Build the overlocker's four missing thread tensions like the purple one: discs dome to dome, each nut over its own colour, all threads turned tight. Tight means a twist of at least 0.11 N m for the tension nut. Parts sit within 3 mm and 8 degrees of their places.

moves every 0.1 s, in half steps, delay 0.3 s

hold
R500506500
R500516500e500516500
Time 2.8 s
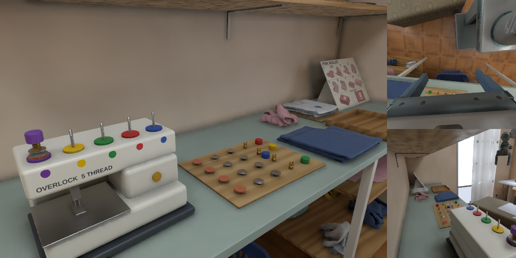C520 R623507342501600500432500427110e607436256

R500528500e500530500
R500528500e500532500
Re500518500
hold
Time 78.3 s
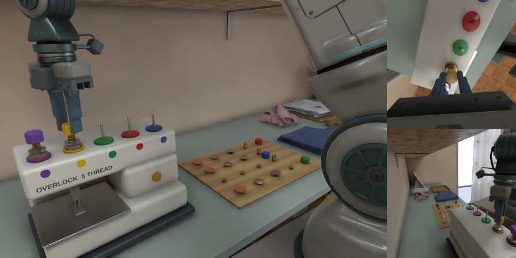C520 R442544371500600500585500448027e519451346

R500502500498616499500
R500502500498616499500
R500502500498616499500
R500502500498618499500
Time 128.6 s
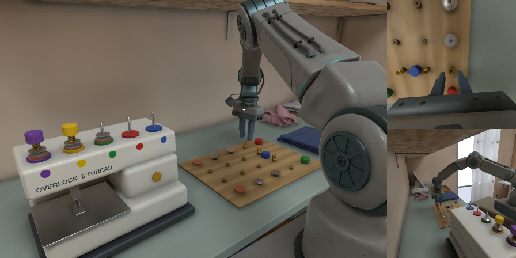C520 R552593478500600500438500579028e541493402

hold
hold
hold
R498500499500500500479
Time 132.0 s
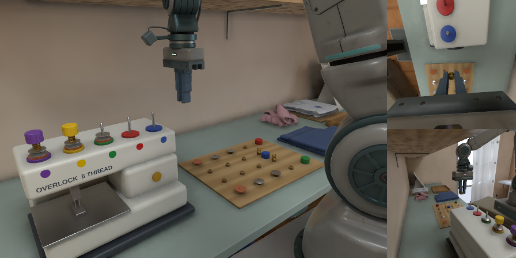C520 R495539412500600501438499579013e530445341

R407488430
R407498430
R407504433
R419508441e463512485
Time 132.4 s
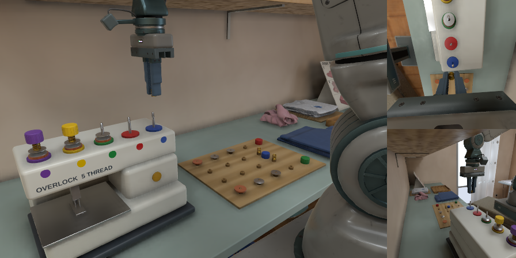C520 R475532396500600500438500579013e529443333

R430510450e465512486
R451508464
R467506476
R485504489
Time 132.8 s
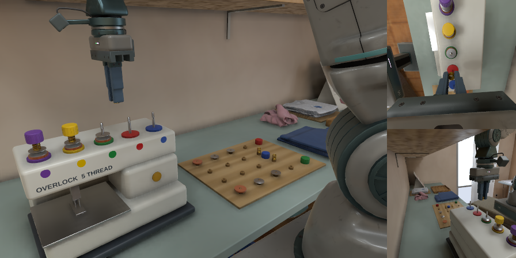C520 R460533385500600500438500579013e524445331

hold
R500500500
hold
hold
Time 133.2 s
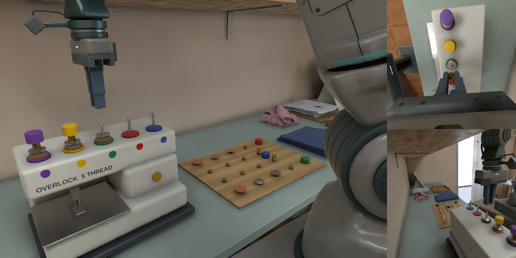C520 R454535381500600500438500579013e520446330

R502512501
R502526501
R500534500
R499534502
R500534500
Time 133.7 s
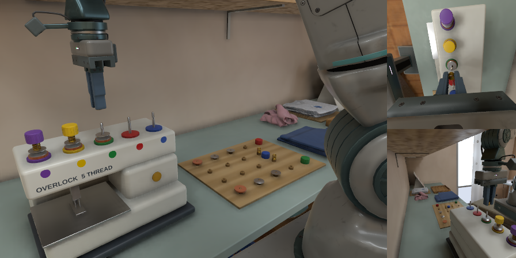C520 R454536381500600500438500579013e520446330

R500532500
R500530500
R502528501
R502522501
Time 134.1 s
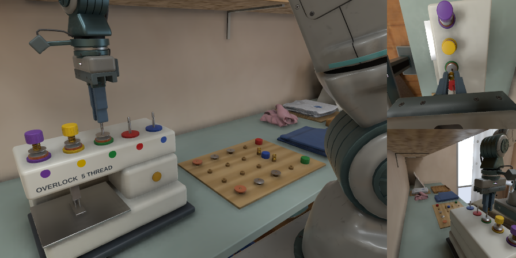C520 R454543381500600500438500579013e517448331

R500516500
hold
hold
hold
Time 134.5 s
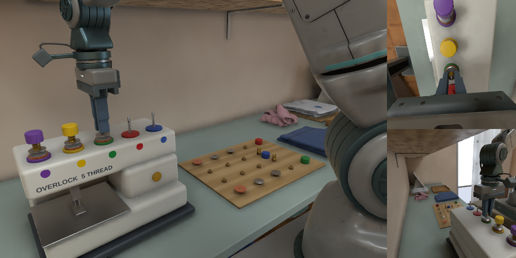C520 R454548381500600500438500579013e515449332

R500500500500500500511
hold
hold
hold
R500496500
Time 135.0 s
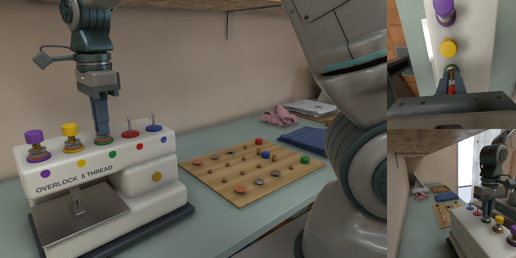C520 R454549381500600500438500579024e515449332

R500484500
R502468501
R511448505
R525436514500500500516
R557442529
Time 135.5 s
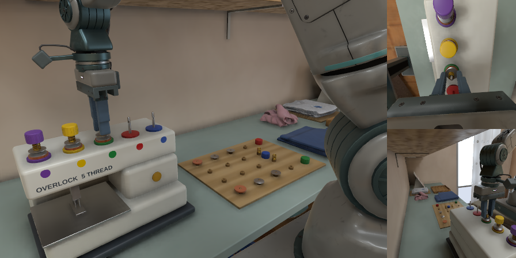C520 R454548381500600500438500579024e515449332

R586458542
R604474552
R605486553
R606498551
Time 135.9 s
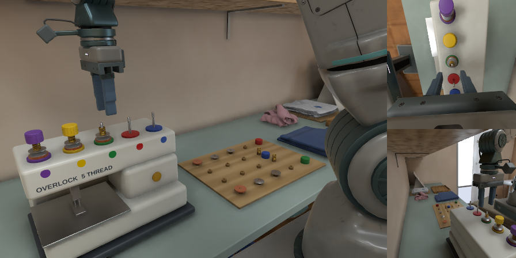C520 R459537383500600500438500579040e522445331

R608506552
R606518551
R602532551
R599544548
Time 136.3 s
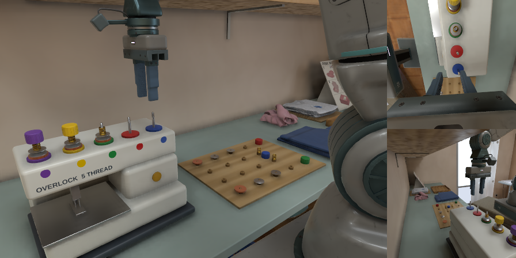C520 R480533394500600500438500579040e533442331

R599550548
R598552545
R596554544
R596556544
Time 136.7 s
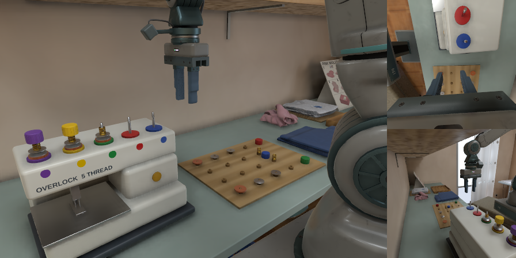C520 R504540405500600500438500579040e538442335

R595556546
R596556544
R596554544
R596554544502500501500
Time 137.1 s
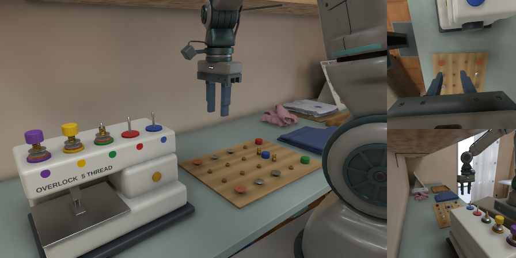C520 R521550413500600499438500579040e537443341

R595554546
R596556544
R596556544501500498500
R596556544
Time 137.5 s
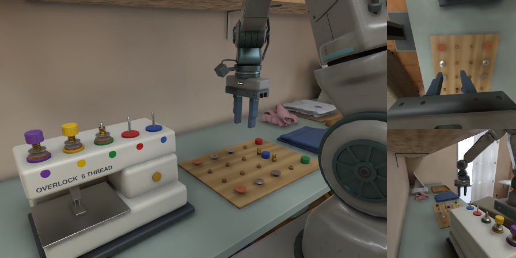C520 R540561422500600499438500579040e537447353

R594554544
R597554543
R596554544
R596556544
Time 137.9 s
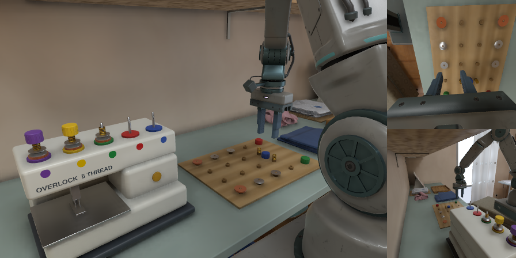C520 R562574431500600499438500579040e543457372

R594554544
R584548537
R572540531
R551528523
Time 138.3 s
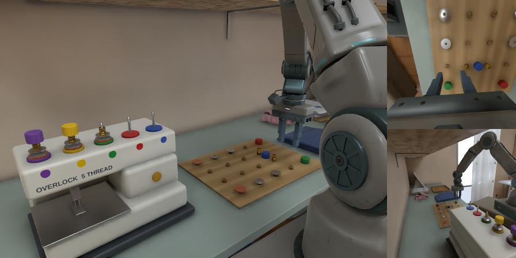C520 R582585440500600499438501579040e553467385

R535520516
R516510508
hold
hold
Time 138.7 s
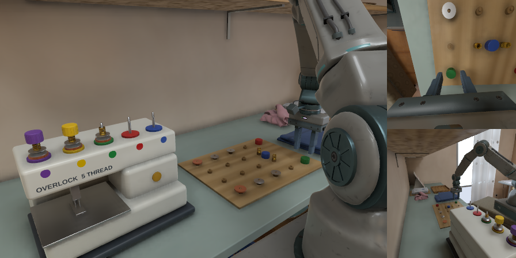C520 R594592446500600499438500579040e559474391

hold
hold
R501524498
R501548498e502526521
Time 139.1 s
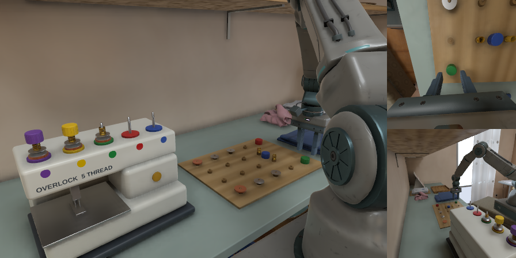C520 R596593447500600500438500579040e561475392

R501550498e502528521
R500528500
R498510499
hold
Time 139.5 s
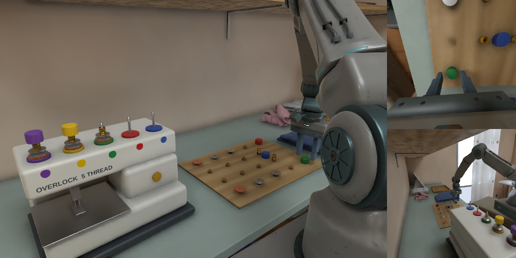C520 R596599446500600500438500579040e561478394

hold
R500500500500500500478
hold
hold
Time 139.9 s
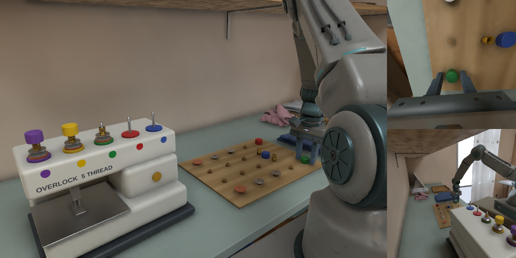C520 R596602446500600500438500579040e561480396

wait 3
R500490500
R498478499
R487460494
R473446487
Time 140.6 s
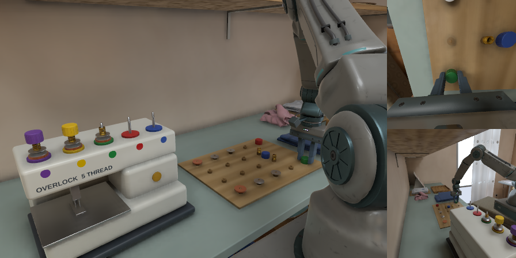C520 R596602446500600500438500579027e561480396

R447434476
R426432466
R409434458
R406440456
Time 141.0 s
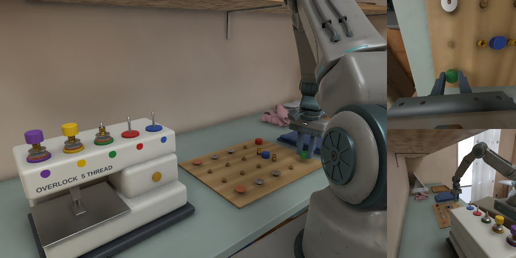C520 R593593445500600500438500579027e557472390

R404444456
R403444457
R403444457
R404446456
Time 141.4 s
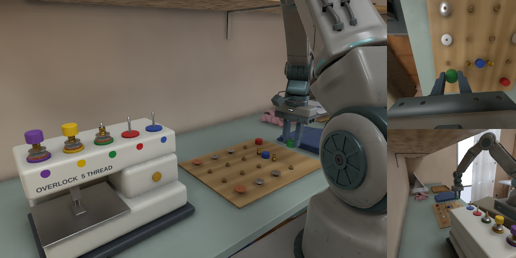C520 R577582438500600500438500579027e548463380

R406446456
R404446456
R404446456
R404446456
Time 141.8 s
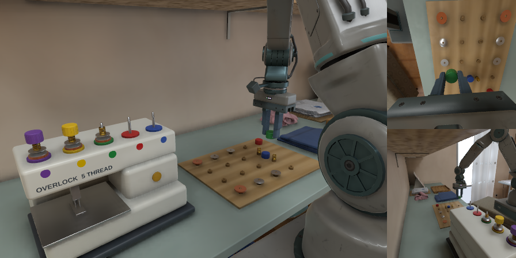C520 R558571429500600500438500579027e540453366

R404446456
R403446457
R403444457
R404444456
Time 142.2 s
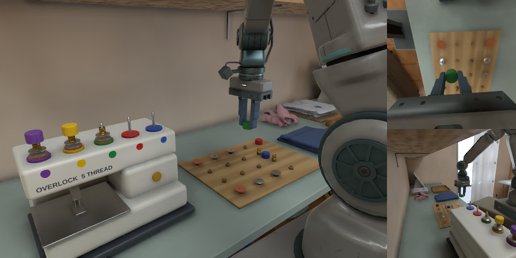C520 R538560420500600500438500579027e536446351

R404446456
R404448456
R404448456
R402450455
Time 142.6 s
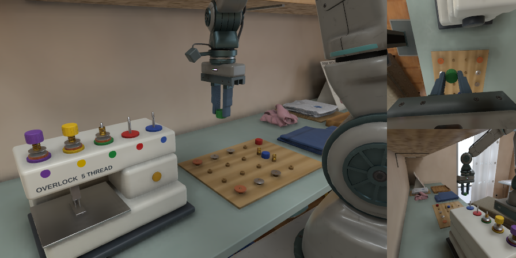C520 R516547410500600501438500579027e538442337

R400456454
R399466451
R396476448
R395484447
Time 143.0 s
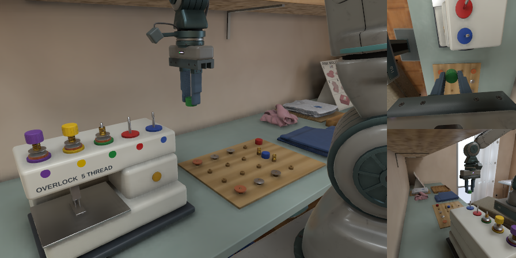C520 R499538403500600501438500579027e538441333

R395488447
R396492448
R407494453
R424496460e457514493
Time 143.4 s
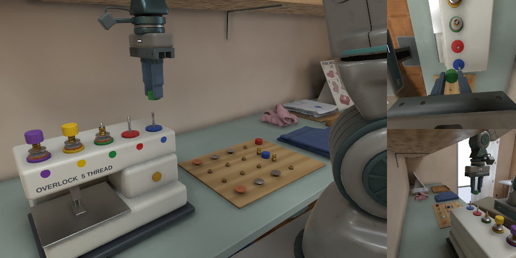C520 R476532391501600501438500579027e531442331

R445496472e466512493
R463498481
R482500492
hold
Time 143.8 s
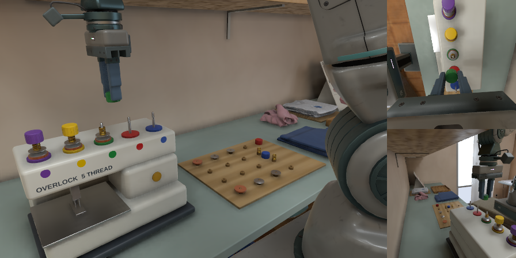C520 R459531383501600501438500579027e524445330

R500498500
hold
hold
R500526500
